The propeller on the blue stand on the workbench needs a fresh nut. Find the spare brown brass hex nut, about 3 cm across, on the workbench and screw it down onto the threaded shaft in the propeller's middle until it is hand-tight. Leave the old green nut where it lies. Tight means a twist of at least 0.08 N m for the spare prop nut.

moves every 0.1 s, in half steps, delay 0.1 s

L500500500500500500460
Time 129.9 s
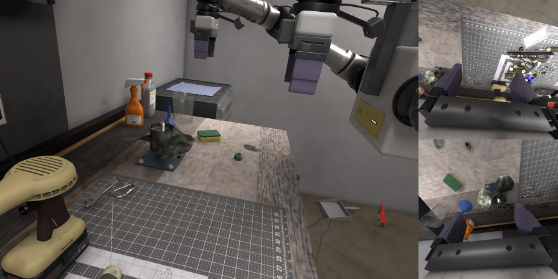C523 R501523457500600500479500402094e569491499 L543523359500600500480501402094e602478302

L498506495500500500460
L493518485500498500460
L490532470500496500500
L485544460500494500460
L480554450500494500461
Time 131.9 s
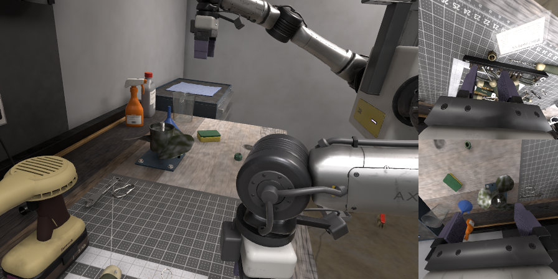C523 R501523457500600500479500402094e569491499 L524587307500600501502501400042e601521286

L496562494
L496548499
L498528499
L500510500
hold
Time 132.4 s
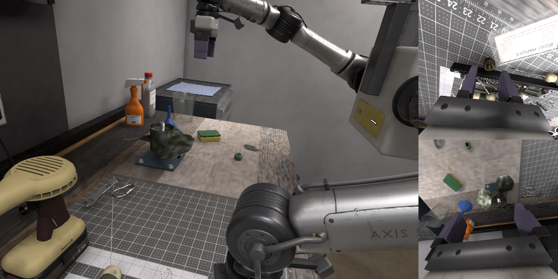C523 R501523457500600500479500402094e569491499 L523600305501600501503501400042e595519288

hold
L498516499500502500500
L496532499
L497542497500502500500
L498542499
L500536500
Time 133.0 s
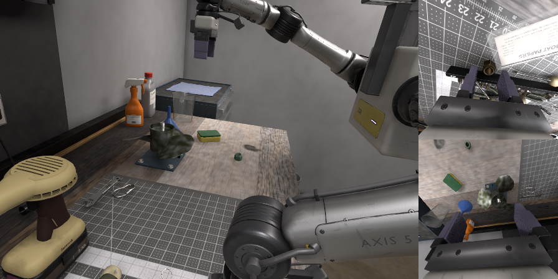C523 R501523457500600500479500402094e569491499 L523605305500600501501501400042e592518290

L500526500
L500518500
L500514500
hold
hold
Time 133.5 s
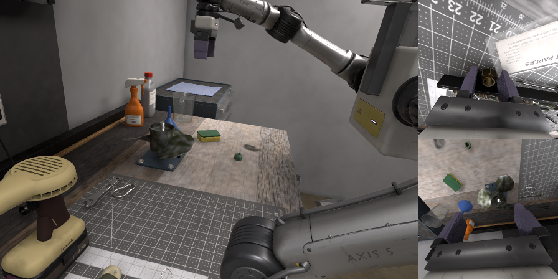C523 R501523457500600500479500402094e569491499 L523612305500600501501501400042e588519292

L500500500
L500500500500500500460
L500500500500500500460
L500500500500500500460
L500500500500500500462
hold
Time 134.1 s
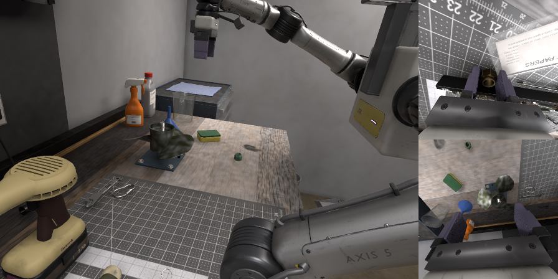C523 R501523457500600500479500402094e569491499 L523612305500600501501501400034e588519292

hold
hold
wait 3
L500484500
L500464500
L497442501
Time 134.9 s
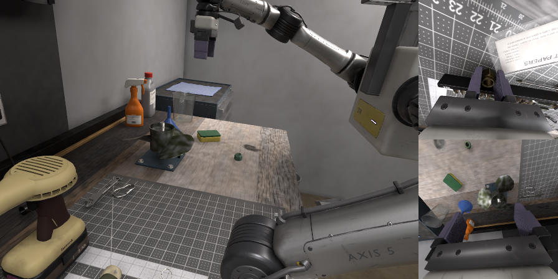C523 R501523457500600500479500402094e569491499 L523611305500600501501501400026e589519292

L497426503
L489412513498490499500
L479404526498478499500
L466404539500468500500
L458410548500464500500
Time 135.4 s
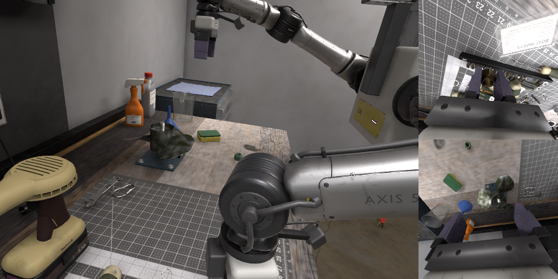C523 R501523457500600500479500402094e569491499 L520591308500600500509500400026e594515290

L455418556501462498500
L451422561500460500500
L447432566500460500500
L443444571500462500500
L439464577500462500500
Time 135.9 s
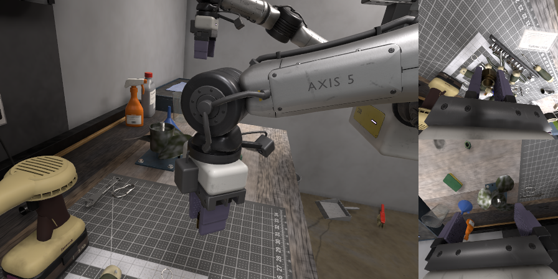C523 R501523457500600500479500402094e569491499 L506568324501600500546500411026e582498301

L435484580500462500500
L441498576502462501500
L450502564502464501500
L461504547500468500500
L472504534499476502500
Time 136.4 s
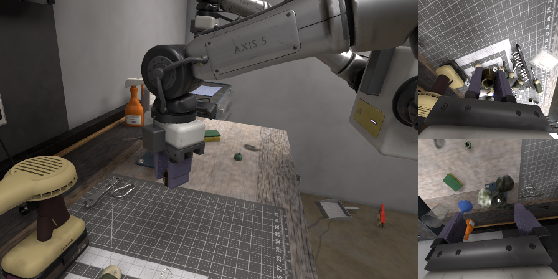C523 R501523457500600500479500402094e569491499 L491565344501600501574500433026e565491319

L484502520499488502500
hold
hold
L501498498
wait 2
B500500497
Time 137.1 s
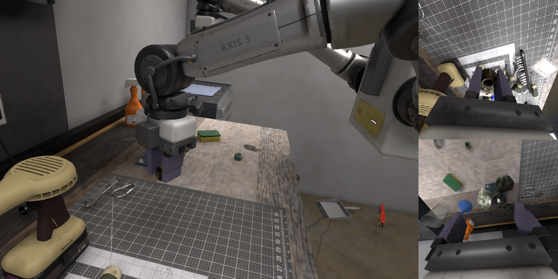C523 R501523457500600500479500402094e569491499 L488565347500600500579500439026e561490324

B500500488
B500500474
B500500460
B500500448
B500500438
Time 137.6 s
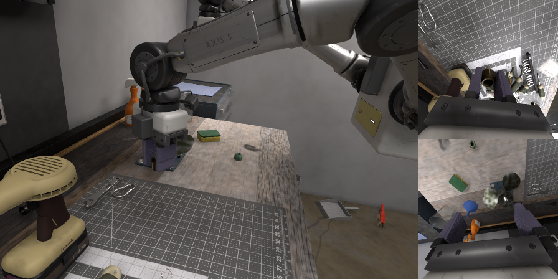C523 R503523467500600500473500404094e574491505 L483565359500600500575500433026e554490331

B500500431
B500500426
B500500424
B500500424
B500500428
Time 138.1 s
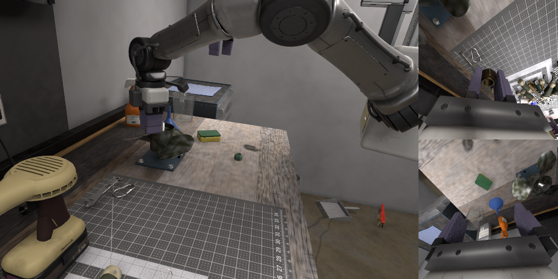C523 R517523504500600500449500414094e596491522 L470565404500600500555500417026e532490359

B500500434
B500500442
B500500453
B500500465
B500500478
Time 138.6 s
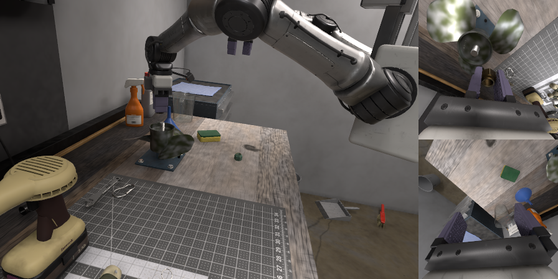C523 R538523533500600500431500428094e619491533 L469565447500600500534500406026e519490389

hold
hold
L500502498 B500500500
L500512500
L500524500
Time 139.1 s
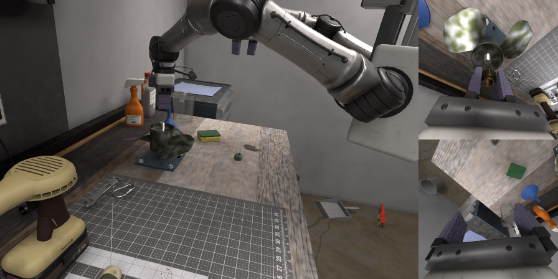C523 R542523537500600500428500431094e622491534 L470565454500600500531500405026e517490394

L498534499
L497540497
L498534499
L500526500
L500518500
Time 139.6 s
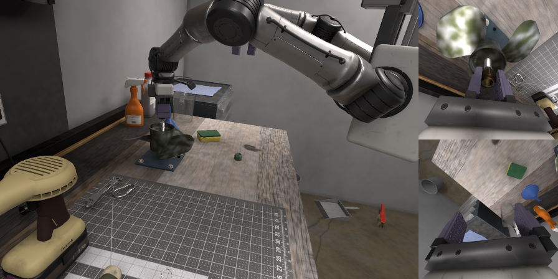C523 R542523537500600500428500431094e623491534 L469574454500600500531500405026e516494395

L500514500
L500510500
L500506500
hold
hold
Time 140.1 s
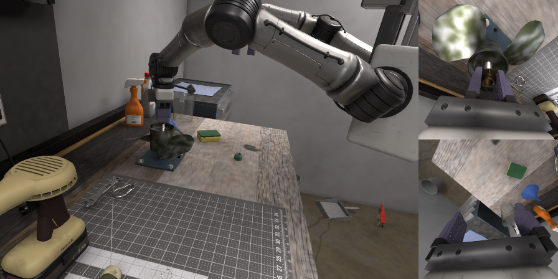C523 R542523537500600500428500431094e623491534 L469577454500600500531500405026e515496396

L500504498500544500500
L500504498500588500500
L500504498500606500500
L500504498500606500500
L500504498500606500500
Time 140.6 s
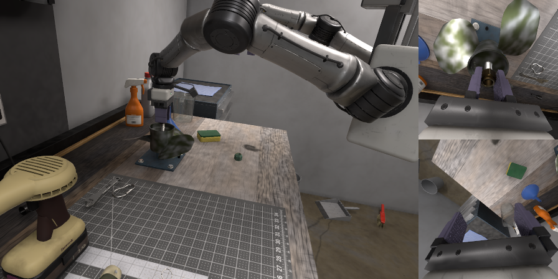C523 R542523538500600500428500431094e623491534 L469577454500600500481500402026e514498393

L500504498500608500500
L500504498500608500500
L500504498500608500500
L500504500500608500500e498504500
L500504500500606500500
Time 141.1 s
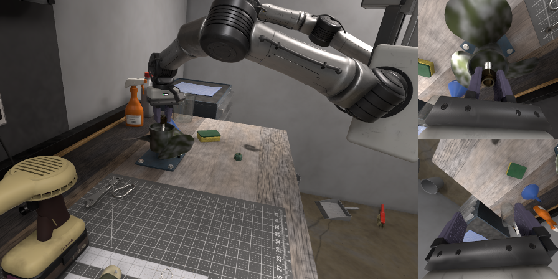C523 R542523538500600500428500431094e623491534 L469577454500600500408500461026e513503390

L500504500500608500500
L500504498500608500500e500500502
L500504498500608500500
L500504500500608500500e499502502
L500504500500606500500e499496506
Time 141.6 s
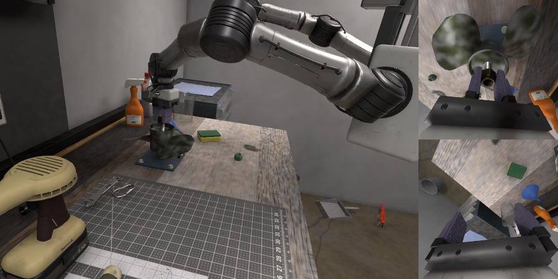C523 R542523538500600500428500431094e623491534 L469577454500600500416500555026e513503390

L500504500500608500500
L500504500500608500500
L500504500500606500500e499500504
L500504500500608500500
L500504500500600500500
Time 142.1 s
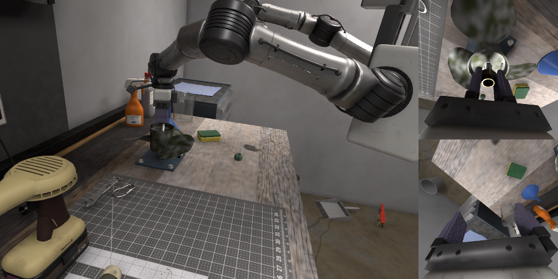C523 R542523537500600500428500431094e623491534 L469577454500600500489500599026e513503390

L500502500500564500500
hold
hold
hold
L500504500500500500510
hold
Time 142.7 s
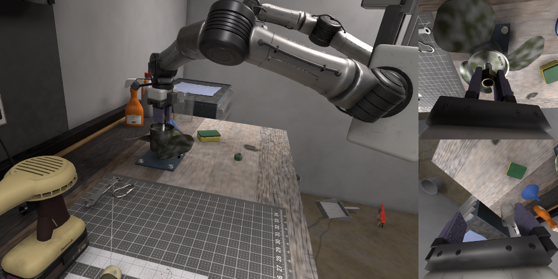C523 R542523537500600500428500431094e623491534 L469577454500600500545500589026e512504390

hold
hold
L500498500500476500500
L500498500500434500500e504484509
L500498500500402500500
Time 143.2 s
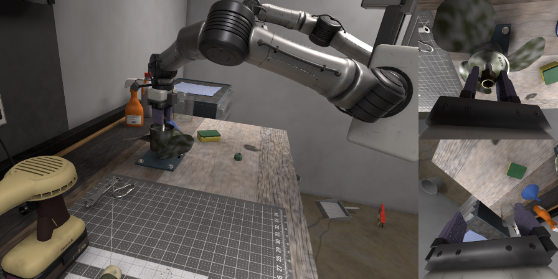C523 R542523537500600500428500431094e623491534 L469578454500600500543500590036e512504390

L500498500500392500500
L500500500500392500500
L500500500500392500500
L500500500500390500500
L500500500500390500500
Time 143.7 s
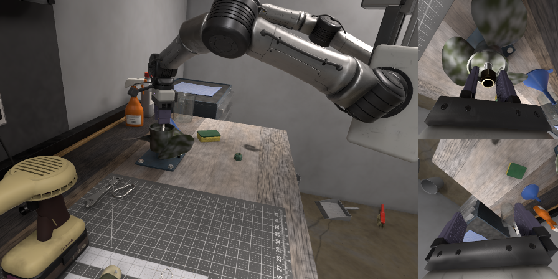C523 R542523537500600500428500431094e623491534 L469578454500600500448500585036e514500393

L500500500500390500500e507476521
L500500500498392500500
L500498500500392500500
L500498500500392500500
L501500498500390500500e504490509
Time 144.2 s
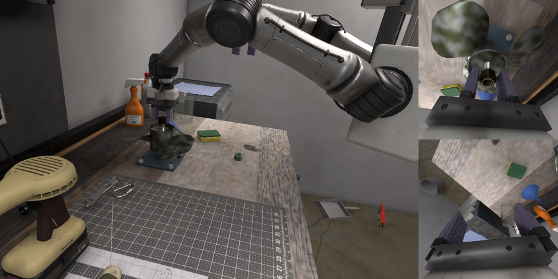C523 R542523538500600500428500431094e623491534 L469577454500600500400500501036e515494397

L500500500500390500500e500502498
L500500500500390500500
L500500500500392500500e500500500
L500498500500392500500
L500500498500390500500e500502498
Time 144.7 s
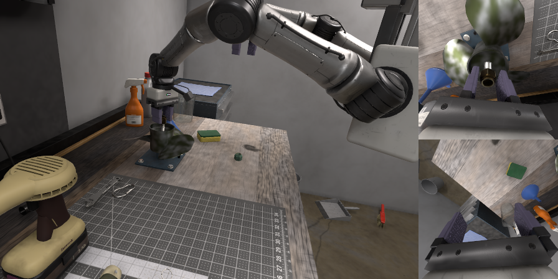C523 R542523537500600500428500431094e623491534 L469577454500600500445500416036e516493399

L500498500500390500500e500502498
L500500500500392500500e500502498
L500500500500392500500e500500498
L500500500500390500500e500500500
L500500500500390500500e500502498
